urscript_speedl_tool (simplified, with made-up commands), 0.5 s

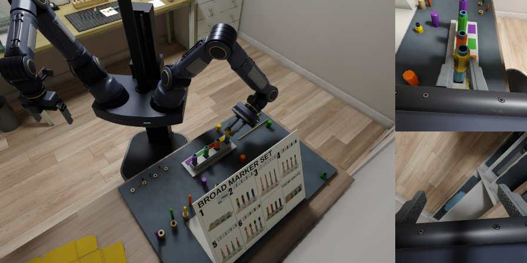R -517 649 564, 0 100 0, 100 0 -9, 110. L 147 765 606, -68 50 -54, -62 0 79, 19. Base. Camera 1726, 1 78 62, 100 -2 0

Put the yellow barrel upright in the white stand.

right: speedl(in_tool([0.000, 0.000, 0.000, 0.00, 0.00, 0.00]), a=5)
right: rq_move(0)
left: speedl(in_tool([-0.009, -0.002, 0.006, 0.00, 0.00, 0.00]), a=5)
left: rq_move(217)
set_base([0.000, 0.000, 0.000])
